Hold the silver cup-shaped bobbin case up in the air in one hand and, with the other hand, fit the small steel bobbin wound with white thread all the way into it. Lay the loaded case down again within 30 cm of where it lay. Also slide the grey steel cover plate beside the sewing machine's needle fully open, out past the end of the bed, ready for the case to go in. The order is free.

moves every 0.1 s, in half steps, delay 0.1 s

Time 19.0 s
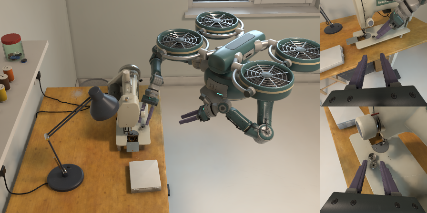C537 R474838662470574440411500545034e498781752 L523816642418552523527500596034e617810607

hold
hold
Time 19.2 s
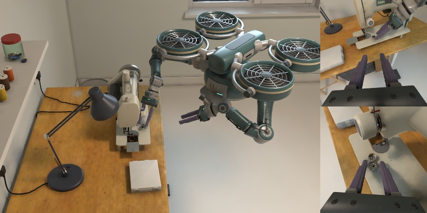C537 R474839661470574440411500545034e498782751 L523816642418552523527500596034e617810607

R499500502500500500466
hold
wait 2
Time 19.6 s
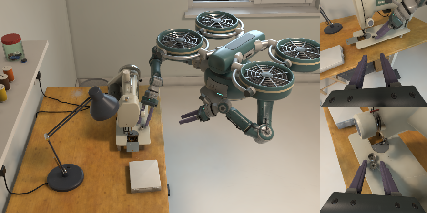C537 R474839662470574440411500545034e498782751 L523816642418552523527500596034e617810607

hold
hold
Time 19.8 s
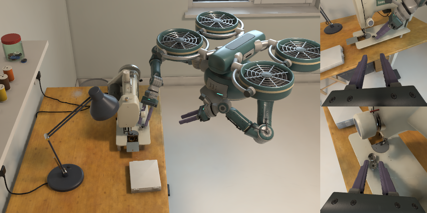C537 R474839662470574440411500545023e498782751 L523816642418552523527500596034e617810607

hold
hold
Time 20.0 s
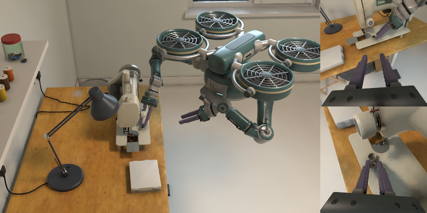C537 R474839662470574440411500545019e498782751 L523816642418552523527500596034e617810607

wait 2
R500486500 L480508506
R502472501 L457518514
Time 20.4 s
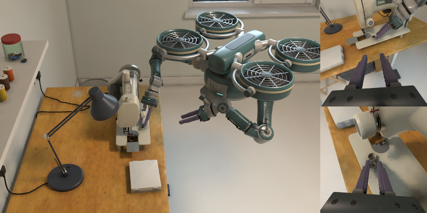C537 R474839662470574440411500545019e498782751 L522816642418552523527500596034e617810607

R510474507500494500500 L436526520
R521484512500486500500 L425530521
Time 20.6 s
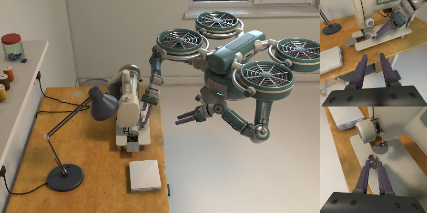C537 R474835662470574440411500545019e498781752 L516819644418552523527500596034e613811609

R533486519500480500500 L419532525
R540484524500476500500 L419532525
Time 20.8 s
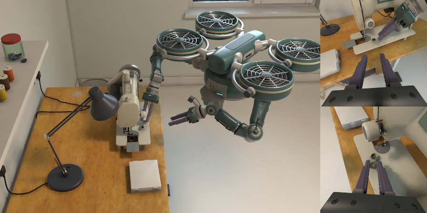C537 R477834663473574439408500539019e499780754 L508822646418552523527500596034e606813612

R543484526500474500500 L419534525
R544484524500474500500 L420534523
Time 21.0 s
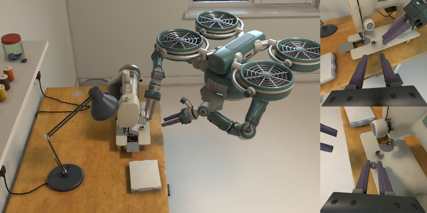C537 R482832666479574436405499531019e501779758 L499826649418552523527500596034e599813616

R540484522501476498500 L427530522
R535486520499480497500 L435526519
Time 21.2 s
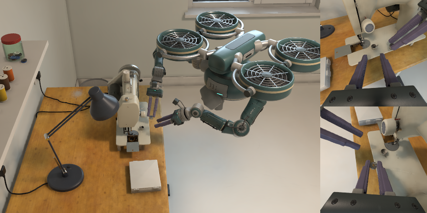C537 R486830669485574435402499522019e504777762 L490829652418552523527500596034e592813621

R528488517498484499500 L448520514
R520492513500488500500 L463516510
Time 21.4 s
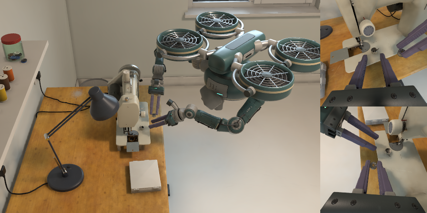C537 R490829671490574434401500515019e506776764 L484832653418552523527500596034e587811625

R513496506 L481508504
hold
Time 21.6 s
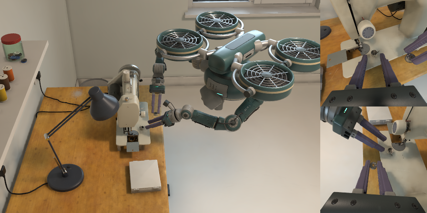C537 R492828673492574433401500511019e508775766 L480833654418552523527500596034e584810628

hold
hold
L491510505
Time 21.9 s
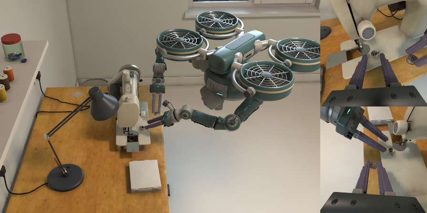C537 R492828672493574433401500511019e508775766 L480833654418552523527500596034e583810628

L481522509
L476526509
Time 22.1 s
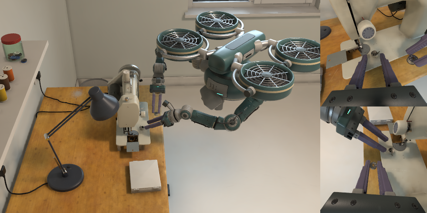C537 R492828672493574433401500511019e508775766 L479834655418552523527500596034e582810629

L477524507
L482520507
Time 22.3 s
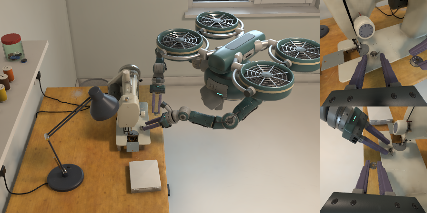C537 R492828672492574433401500511019e508775766 L477837656418552523527500596034e580809631

L485516504
hold
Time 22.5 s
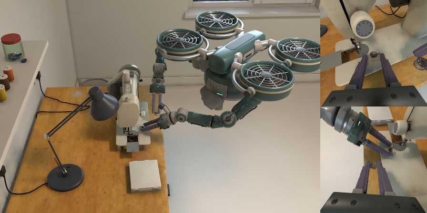C537 R492828672492574433401500511019e508775766 L474839656418552523527500596034e579809634

L498502499
hold
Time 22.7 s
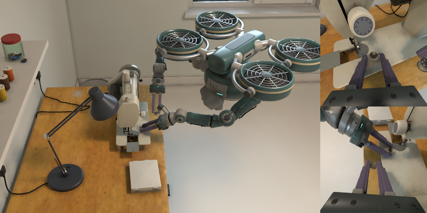C537 R492828672492574433401500511019e508775766 L473841657418552523527500596034e578808635

hold
L500500500500500500466
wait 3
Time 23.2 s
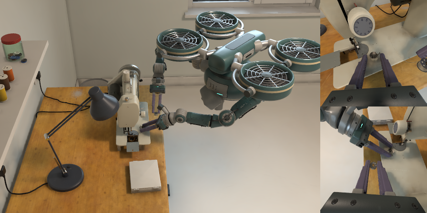C537 R492828672492574433401500511019e508775766 L473840657418552523527500596034e578808635

hold
hold
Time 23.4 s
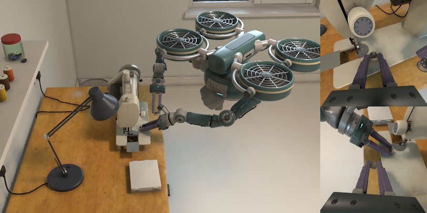C537 R492828672492574433401500511019e508775766 L473840657418552523527500596024e578808635

hold
hold
R505496494500490500500 L499486502
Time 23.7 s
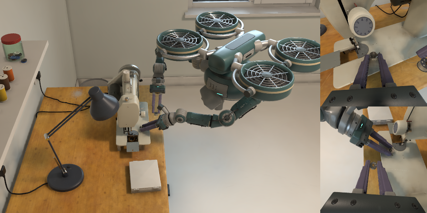C537 R492828672492574433401500511019e508775766 L473840657418552523527500596023e578808635

R511490485500482500500 L502472501
R517486477500476500500 L516472494500506500500
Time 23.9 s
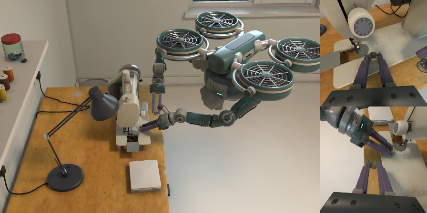C537 R492828672494574433400500508019e508776766 L473839657418552523527500596023e578808634

R521484472500470500500 L534480489500514500500
R525482469500466500500 L553480484500522500500
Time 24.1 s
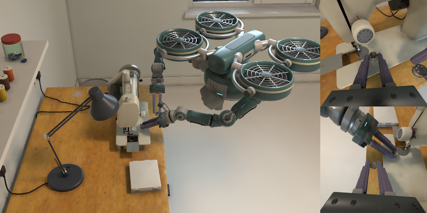C537 R494826670500574433400500500019e506776764 L475836656418552524529500596023e579808632

R522480470500466500500 L565478481500526500500
R522480470500468500500 L571476479500528500500
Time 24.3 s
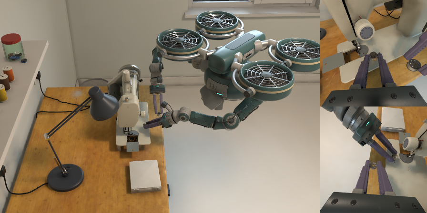C537 R497824667509574434401500487019e503777760 L480834655420552530536500593023e583808627

R524480471500468500500 L571474479501530498500
R521480472500468500500e474496460 L570474481501528498500
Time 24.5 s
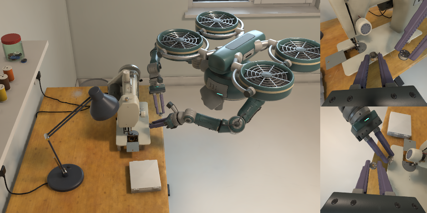C537 R499822663517574435403500475019e500777756 L488832652423552538545501589023e588808620

R521482472500468500500e476496456 L570472481502528501500
R521482472500466500500e476496455 L572474482502530501500
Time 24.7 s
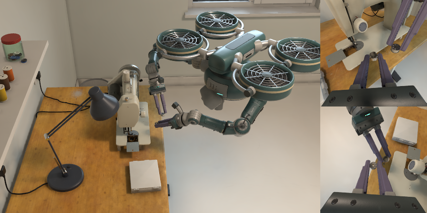C537 R501820660524574438407500464019e498777752 L495829650428552545553500585023e593807616

R522482475500468500500 L568474480500528500500
R519480476500470500500 L559474485500526500500
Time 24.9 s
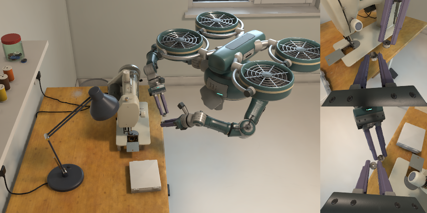C537 R504818657532574442412500452019e496777747 L503826648433552553562500578023e597807612

R519484478500474500500 L547476492501524498500
R514488482498480499500 L522482505501514498500
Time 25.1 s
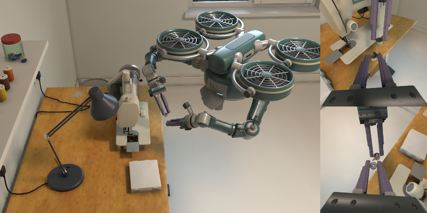C537 R506816655539575446418500442019e494777742 L510823646438552559569501572023e601805609

R509492489498486499500 L498490514500506500500
R504496495500492500500 L492494514
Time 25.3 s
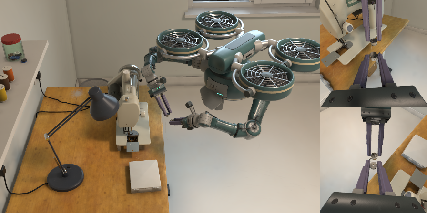C537 R508814653543574449423500436019e493777738 L513821647442552563573500568023e601804608

L496498505
hold
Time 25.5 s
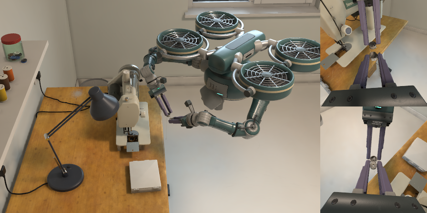C537 R508814652545574450426500433019e492777736 L512820648443552563574500567023e600804609

hold
hold
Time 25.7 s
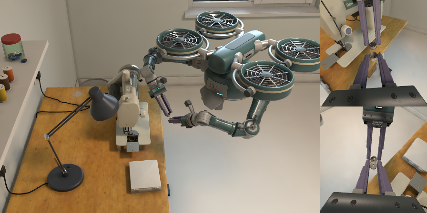C537 R509814652545574450426500433019e492777736 L512820648443552563574500567023e600804609

hold
hold
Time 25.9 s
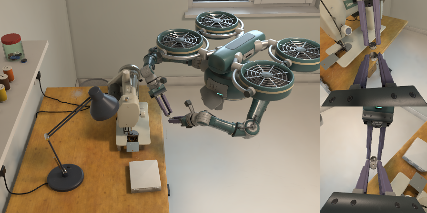C537 R508814652545574450426500433019e492777736 L512820648443552563574500567023e600804609

hold
hold
R509500489
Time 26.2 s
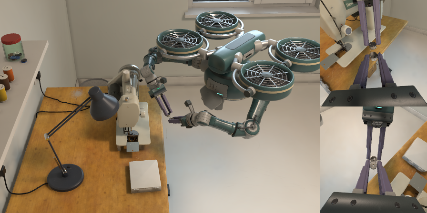C537 R508814652545574450426500433019e492777736 L512820648443552563574500567023e600804609

R518500479
R519500478
